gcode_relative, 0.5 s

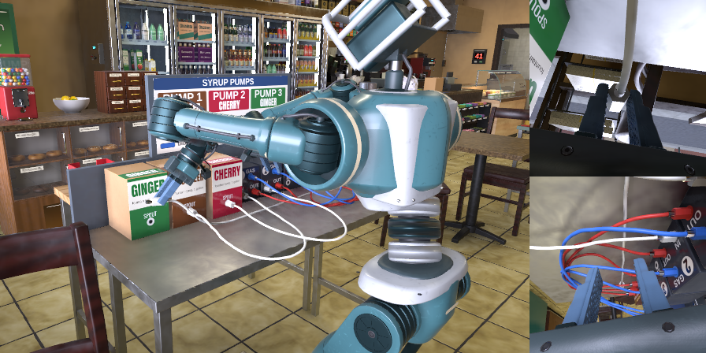R 535 -135 963, 15 -56 -82, 97 25 0, 35. L 529 305 950, 12 64 -76, -99 17 -1, 21. Base. Camera -461 844 1326, 70 -66 -27, -68 -73 2

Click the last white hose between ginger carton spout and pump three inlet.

T1 G91 G1 X1.8 Y45.6 Z-9.9 A-0.1 B0.2 C-2.9 S35.5
T2 G91 G1 X-29.8 Y59.6 Z94.0 A7.0 B-0.9 C3.2 S0.4
